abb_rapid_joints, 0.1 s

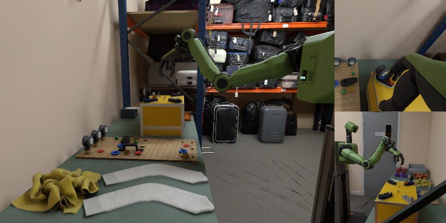R joints 65 17 83 -110 29, 660 -317 362, 13 15 -98, 78 -63 1, 56, tips 15 12 124, 24 82 125, 7 83 125, -10 40 66. Torso joints 710. Base. Camera 594 792 391, 5 -98 -20, -100 -5 0
MoveAbsJ [65.0,17.4,82.5,-110.5,29.5], vmax, fine, tool0;
g_MoveTo 55.6;
Set_thumb [15.2,11.8,124.2];
Set_index [23.6,82.3,125.5];
Set_middle [6.6,82.6,125.4];
Set_ring [-9.9,40.2,66.2];
Set_torso [709.6];
Set_base [0.0,0.0,0.0];

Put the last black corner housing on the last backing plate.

MoveAbsJ [65.2,17.1,81.7,-109.9,29.5], vmax, fine, tool0;
g_MoveTo 55.4;
Set_thumb [15.3,11.6,124.2];
Set_index [23.5,82.7,125.5];
Set_middle [6.6,82.7,125.3];
Set_ring [-9.9,40.2,66.5];
Set_base [36.4,0.0,-0.1];
